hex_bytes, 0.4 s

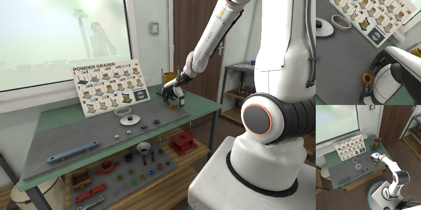R 67 367 754, 1 100 0, -69 0 72, 28, tips 23 32 155, 23 101 156, 9 62 106, -14 57 94, -30 55 84. Base. Camera 392, -2 43 90, 100 6 0

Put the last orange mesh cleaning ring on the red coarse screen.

805803872800800800CB9800800800800800800800800800800800800800800800800800800
